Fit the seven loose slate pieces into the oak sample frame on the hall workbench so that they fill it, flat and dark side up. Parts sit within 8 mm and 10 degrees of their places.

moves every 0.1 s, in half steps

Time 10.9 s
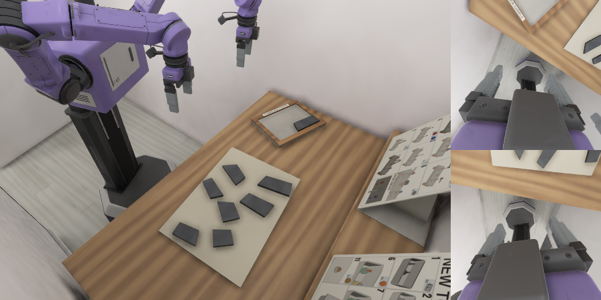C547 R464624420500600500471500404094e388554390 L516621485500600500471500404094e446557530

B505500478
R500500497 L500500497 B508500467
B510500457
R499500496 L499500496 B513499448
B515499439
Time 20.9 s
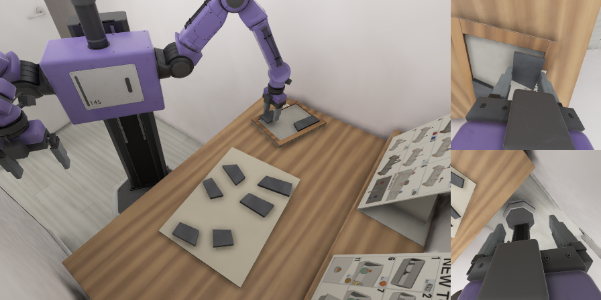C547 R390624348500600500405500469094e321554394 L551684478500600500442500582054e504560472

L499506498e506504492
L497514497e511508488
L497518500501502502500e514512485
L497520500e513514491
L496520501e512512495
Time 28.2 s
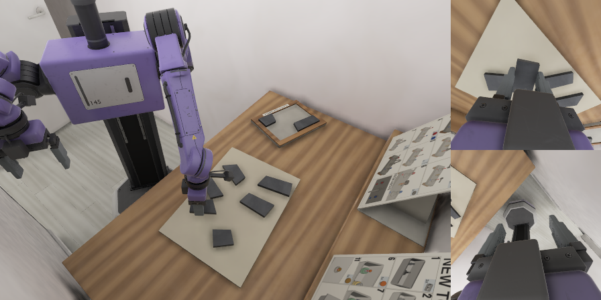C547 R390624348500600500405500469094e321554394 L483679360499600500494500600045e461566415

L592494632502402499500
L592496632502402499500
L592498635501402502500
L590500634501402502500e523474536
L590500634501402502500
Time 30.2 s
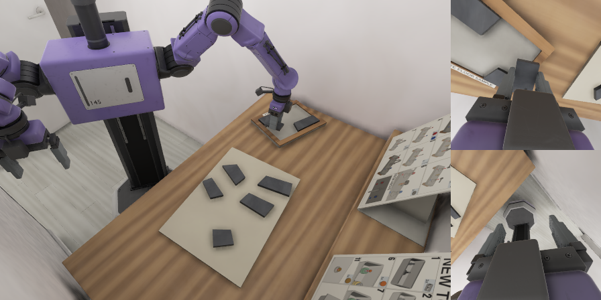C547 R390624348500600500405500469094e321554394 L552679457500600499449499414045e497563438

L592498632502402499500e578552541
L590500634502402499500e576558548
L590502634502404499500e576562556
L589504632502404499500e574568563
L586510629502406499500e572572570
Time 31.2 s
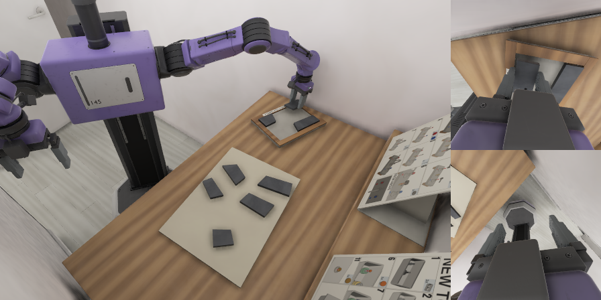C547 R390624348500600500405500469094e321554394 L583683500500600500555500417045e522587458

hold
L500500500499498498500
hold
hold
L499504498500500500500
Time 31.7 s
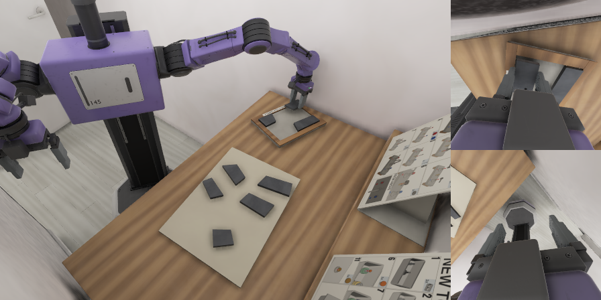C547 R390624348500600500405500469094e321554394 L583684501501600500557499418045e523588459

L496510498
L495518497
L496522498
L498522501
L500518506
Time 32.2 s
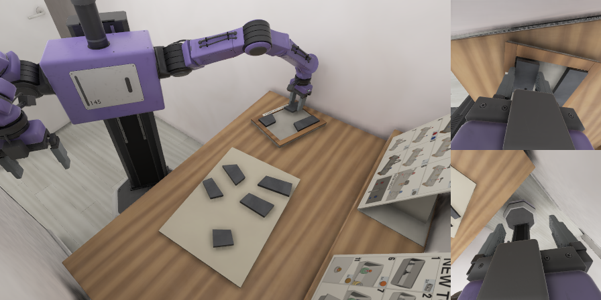C547 R390624348500600500405500469094e321554394 L583688500500600500557500418045e523589460

L501514507
L501510507500500500510
hold
hold
hold
hold
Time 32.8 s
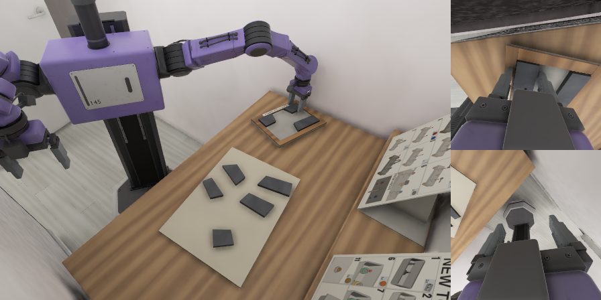C547 R390624348500600500405500469094e321554394 L583689501500600500557500418055e524590461

hold
L497480497
L495460488498502501500
L487440458498510501500
L477436425501520502500
L465444390501528502500
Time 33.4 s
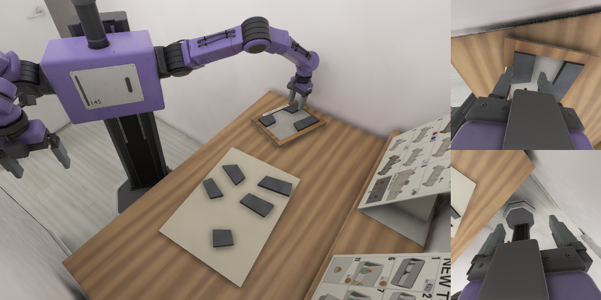C547 R390624348500600500405500469094e321554394 L582682497500600500554500416055e521585457

L458460367501532502515e445444410
L454476357500536500500e442452410
L452486354500536500500e439460412
L450494352498538501500e439466418
L450498352498538501500
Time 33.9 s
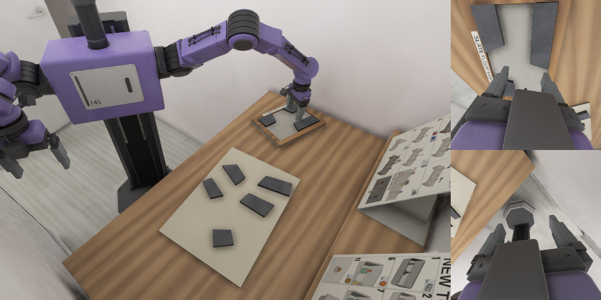C547 R390624348500600500405500469094e321554394 L573677471500600500534500406070e510575440

L451500349500538503500
L451500349501538502500
L452500351500538500500
L452500351500536500500
L452500351498536501500e439496445
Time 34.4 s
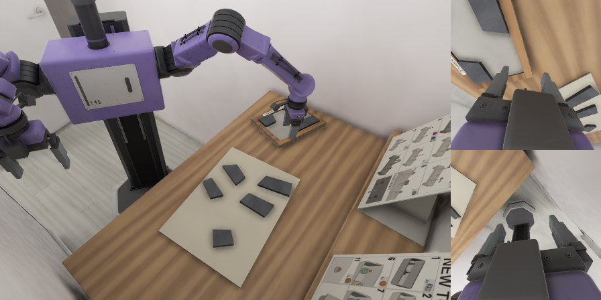C547 R390624348500600500405500469094e321554394 L563677442500600501509501400070e498571428

L452500351498536501500e440502446
L452500351498538501500
L452502351498538501500
L452504351500538500500
L453510352500536500500
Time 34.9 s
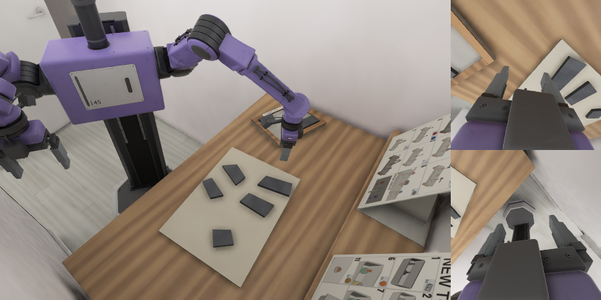C547 R390624348500600500405500469094e321554394 L554677414500600500485500401070e487572418

L453522358500536500500e463530455
L456532368498532501500e472538458
L466542397498526501500
L478546429498518501500
L487536461
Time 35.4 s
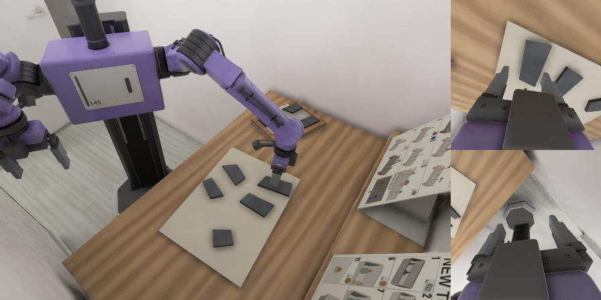C547 R390624348500600500405500469094e321554394 L547682392500600501466501406070e482579411

hold
hold
hold
hold
hold
L498514501499500498500
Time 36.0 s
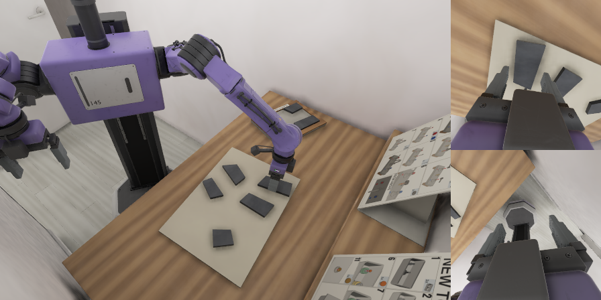C547 R390624348500600500405500469094e321554394 L545686388499600500463500407070e482581410

L498528501
L498532501
L500526500
L500516500
hold
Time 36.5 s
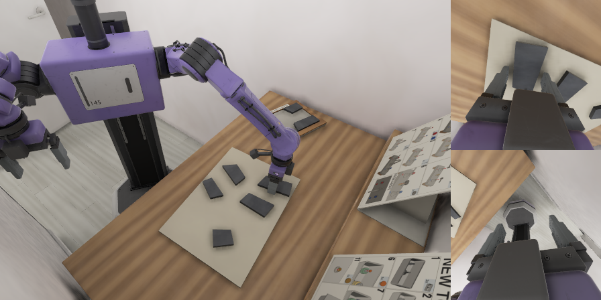C547 R390624348500600500405500469094e321554394 L545690388500600500463500407070e483583409

hold
L498500501500500500460
L500500500500500500460
L500500500500500500460
L500500500500500500490
L500500500500500500490
L500500500500500500490
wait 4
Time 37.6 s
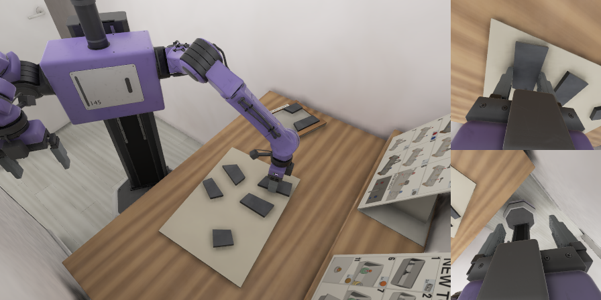C547 R390624348500600500405500469094e321554394 L545691388500600500463500407052e483583409

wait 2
L500480500
L501462504500504500500
L508444527500524500500
L515438553500546500500e501450531
L522444579500568500500
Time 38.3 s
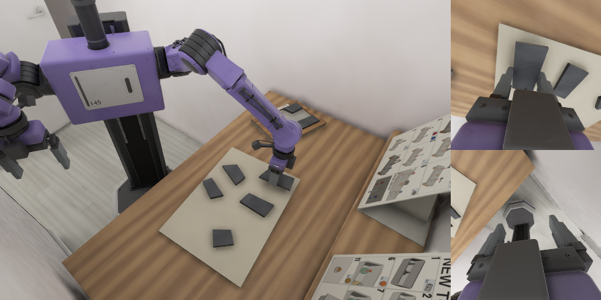C547 R390624348500600500405500469094e321554394 L546684391500600500455500411052e483578412

L528458593500580500500
L529474600500586500500
L530484601500590500500
L529490603500592500500e543468561
L529494603500592500500
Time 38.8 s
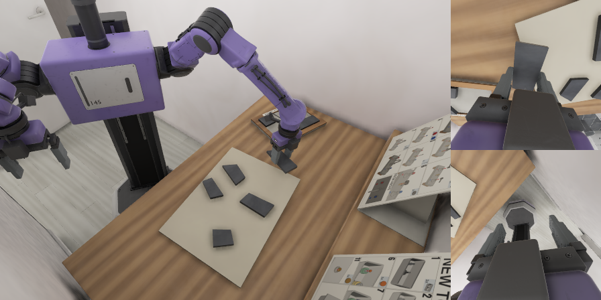C547 R390624348500600500405500469094e321554394 L553679411500600499411499454052e489569423

L529496603502592499500
L530498601502590499500
L530498601502592499500
L530500601500592500500
L529500603500592500500
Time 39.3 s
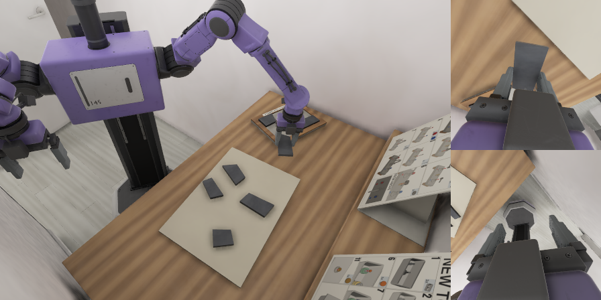C547 R390624348500600500405500469094e321554394 L559678431500600500401500513052e498565437

L529502603500592500500e540492582
L529504603500590500500
L530508601502590499500
L530512598502588499500
L528516593502584499500
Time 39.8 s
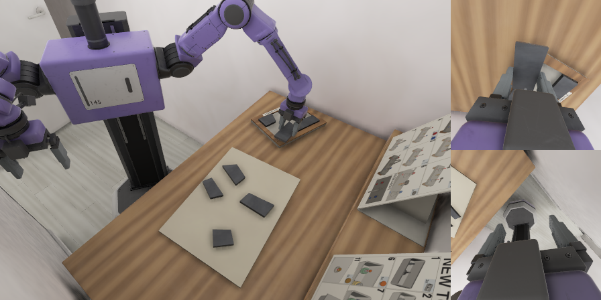C547 R390624348500600500405500469094e321554394 L565680450500600500425500566052e506564453

L522522577500568500500
L515526556500550500500
L508522533500530500500
L503512516
hold
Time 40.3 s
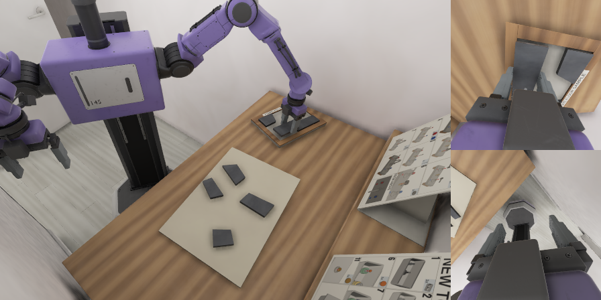C547 R390624348500600500405500469094e321554394 L568684459500600500446500584052e511567463

hold
hold
L498504501
L497510503
L497516503
L498520501
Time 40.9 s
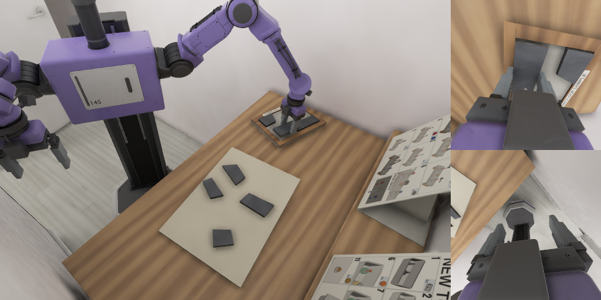C547 R390624348500600500405500469094e321554394 L567685460500600500447500585052e511568463

L499520498
L500518494
L500514494
L500512494499500498510
hold
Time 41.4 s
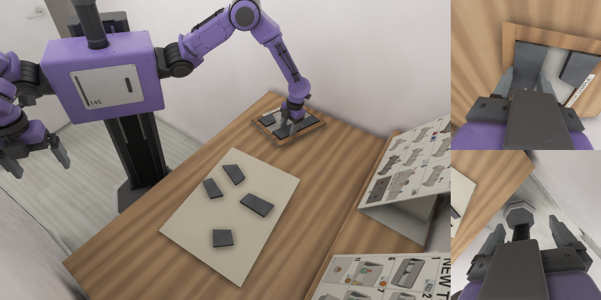C547 R390624348500600500405500469094e321554394 L568689459500600500447500585052e513570463

hold
hold
hold
hold
L499480498
L495460491501502502500
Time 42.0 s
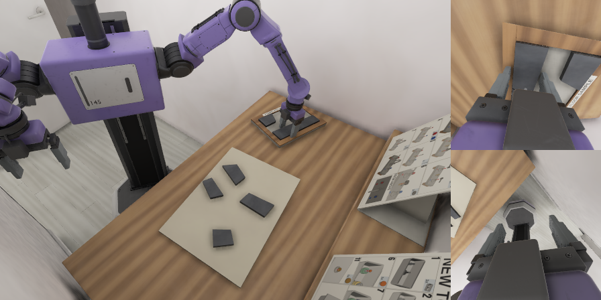C547 R390624348500600500405500469094e321554394 L567689459500600500447501585062e513570463

L483442465503504500500
L465436432501508502500e453454459
L449446402500512500500
L440460383500514500508
L433476372500516500500
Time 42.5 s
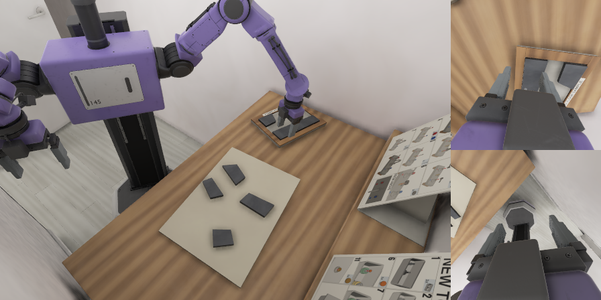C547 R390624348500600500405500469094e321554394 L561679446500600500451500587069e505562456

L432486368501516502500
L428492366501516502500
L428496366498514501500
L428498363498514501500
L430500365498514501500e459502432
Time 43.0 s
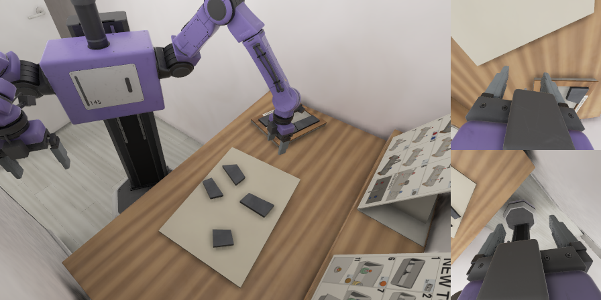C547 R390624348500600500405500469094e321554394 L548677421500600501460499592070e496559444

L430500365498516501500
L430500365500516500500
L430500365500516500500
L428500366500516500500
L428500366498516501500
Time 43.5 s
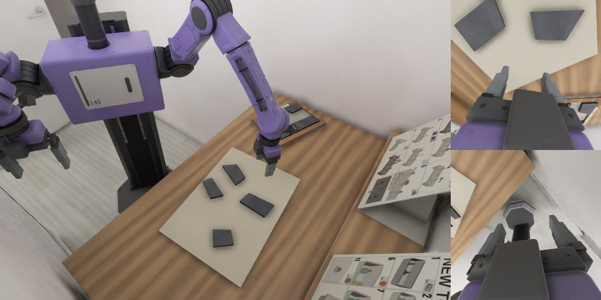C547 R390624348500600500405500469094e321554394 L534677395500600501470499595070e488561431

L428500366498516501500
L430500365498516501500e460530439
L430500365498516501500e459536438
L430502365498516501500
L428502363498516501500
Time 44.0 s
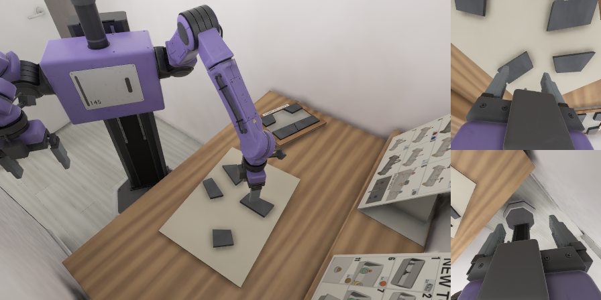C547 R390624348500600500405500469094e321554394 L520677370500600501480499598070e480567419

L428506366498516501500
L430512368499516498500
L433522372499514498500
L439532381499514498500
L451542407498510501500
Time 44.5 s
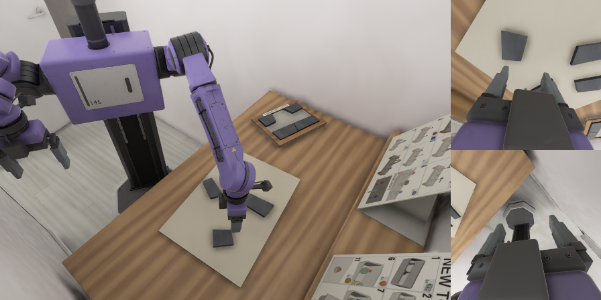C547 R390624348500600500405500469094e321554394 L507679345501600501490499600070e475579408

L467546438
L484536469
L494520487
hold
hold
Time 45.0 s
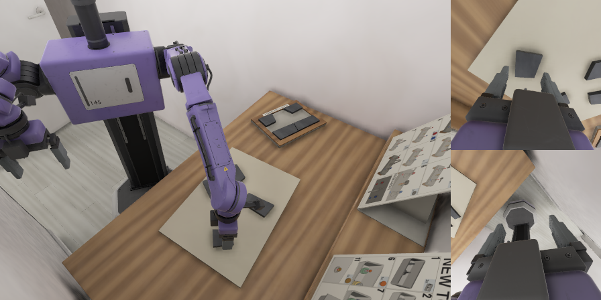C547 R390624348500600500405500469094e321554394 L502685337500600501493499600070e475588404

hold
hold
L501516502
L500530503500502500500
L500536503
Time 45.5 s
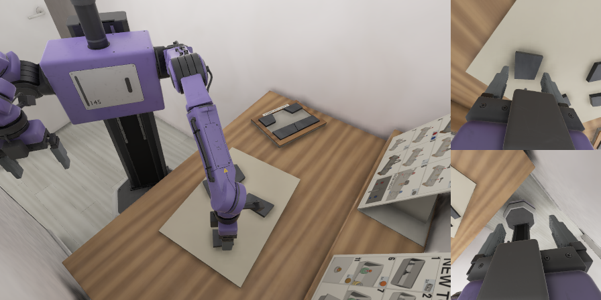C547 R390624348500600500405500469094e321554394 L502688337500600501493499600070e475589403

L500528500
L500518500
hold
hold
L500500500499500498460
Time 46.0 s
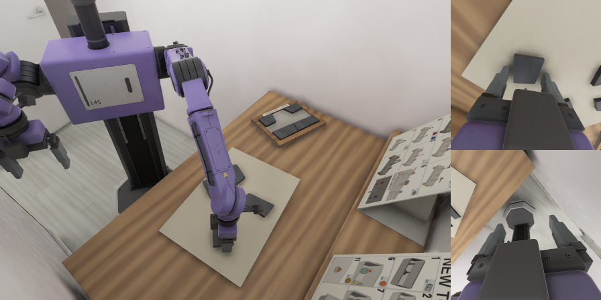C547 R390624348500600500405500469094e321554394 L502691337500600500494500600070e475591403

L500500500500500500460
L500500500500500500460
L500500500500500500490
L500500500500500500490
L500500500500500500490
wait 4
L501478502
L504458507499498498500
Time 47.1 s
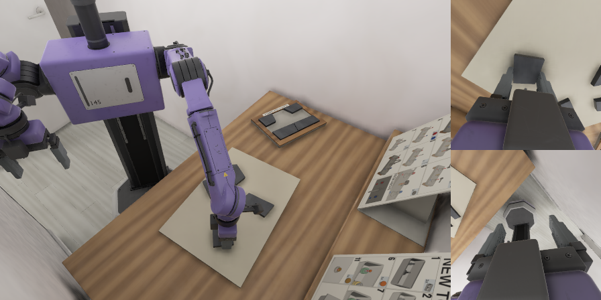C547 R390624348500600500405500469094e321554394 L502691337500600501494499600050e475591403

L518438532499488498500e491438524
L534434566500476500500e498420537
L551444598500464500500e504414547
L564460619498456501500e512418553
L572476631500452500500
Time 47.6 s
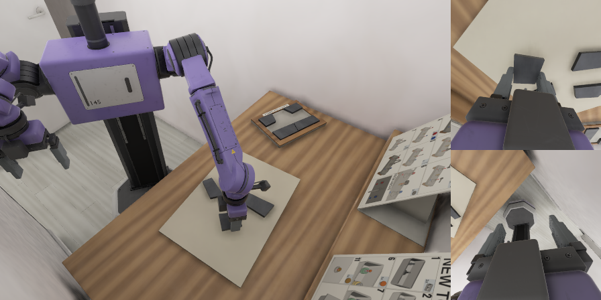C547 R390624348500600500405500469094e321554394 L508681347501600500482501598050e475577409

L573486635501450502500
L574494637501448502500
L573498638501448502500
L573500638500448500500
L573500638502450499500
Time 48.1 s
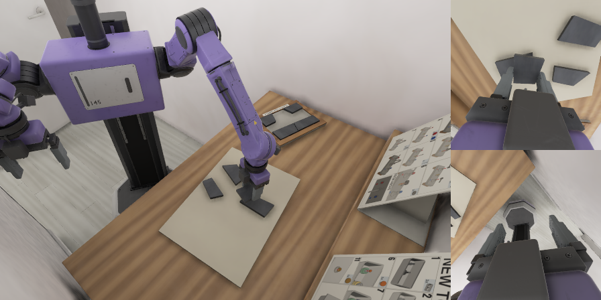C547 R390624348500600500405500469094e321554394 L524679375500600499447501585050e481567420

L573500638502450499500e531474545
L573498638503450500500e533480543
L574500637501450502500e535484543
L574500637500450500500
L573500635500450500500
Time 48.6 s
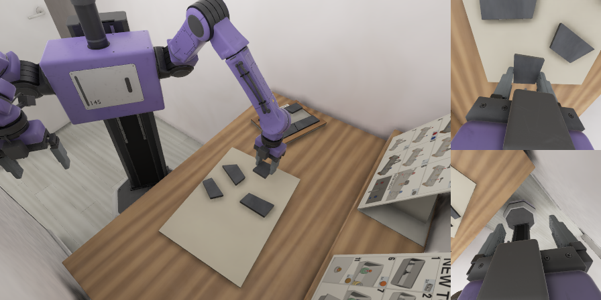C547 R390624348500600500405500469094e321554394 L538679401500600499422500563050e488563429

L573500635502450499500
L572500637502450499500
L573500638502448499500
L573500638500448500500
L574498637500450500500e547514544
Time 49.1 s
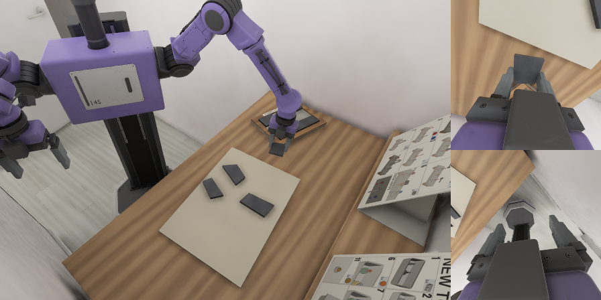C547 R390624348500600500405500469094e321554394 L553679426500600499406501533050e497562439

L574500637501450502500
L574500637503450500500
L572500637502450499500
L572500637502450499500
L572500637502450499500
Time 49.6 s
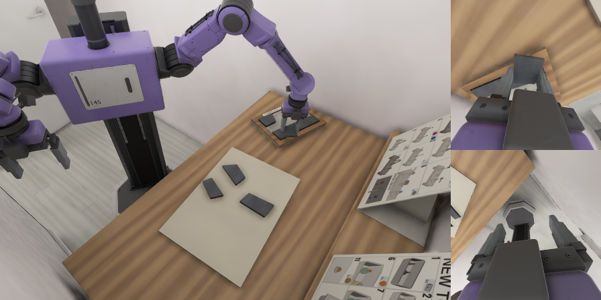C547 R390624348500600500405500469094e321554394 L568679452500600500400500501050e506566448

L573500638502450499500
L574502637502450499500
L573506635500450500500
L570512632500450500500
L567518625500454500500
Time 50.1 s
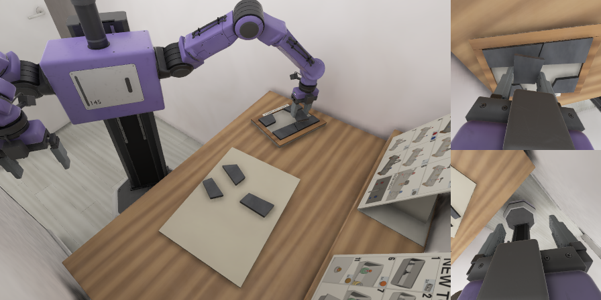C547 R390624348500600500405500469094e321554394 L582679478500600500405500468050e517576459

L554526601502462499500
L539528572502474499500
L523522541502484499500
hold
hold
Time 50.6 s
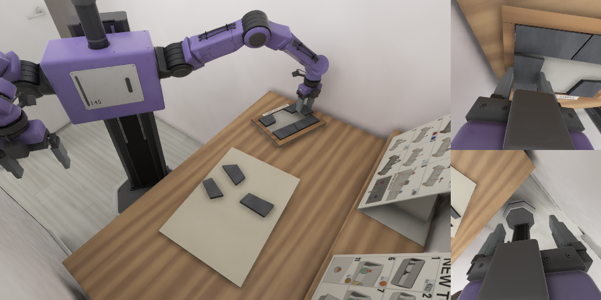C547 R390624348500600500405500469094e321554394 L590684492500600500413500451050e523585467

hold
L498500501
hold
L498502501
L497506500
L497512500
L496518501
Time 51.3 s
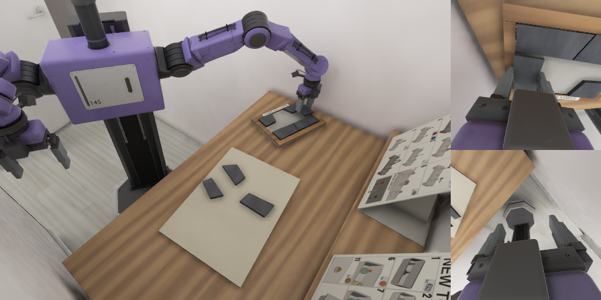C547 R390624348500600500405500469094e321554394 L590685492500600500413500451050e523586467

L497522500499500498500
L498522501
L501520502
L504514502
L505510503500500500510
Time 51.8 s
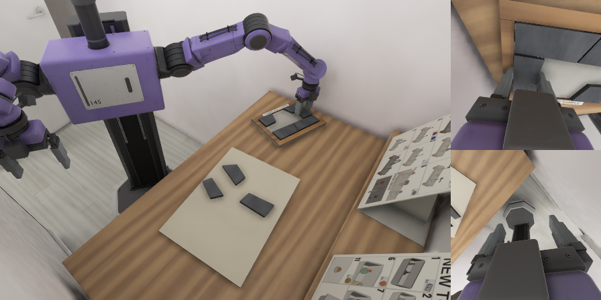C547 R390624348500600500405500469094e321554394 L590689492500600500413500451050e524588468

hold
hold
hold
hold
hold
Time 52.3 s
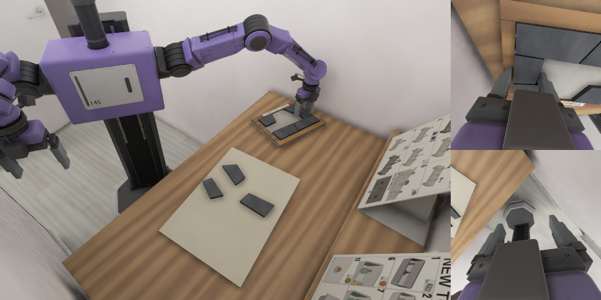C547 R390624348500600500405500469094e321554394 L590689493500600500413500451060e524589469

L500502500
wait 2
L499484498e496492490
L495464494
L478444472
L454436444
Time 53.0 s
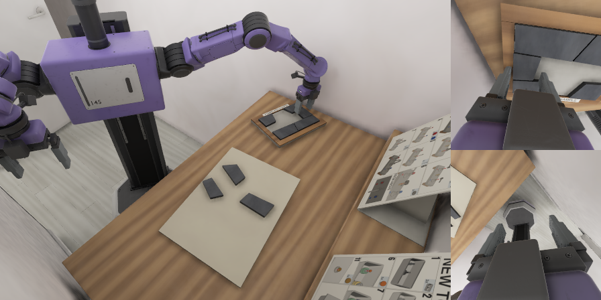C547 R390624348499600500405500469094e321554394 L589685491500600500413500451060e523586467

L432442419
L417456399501502502508
L410472390
L406486386500502503500e436436423
L404492384e436446426
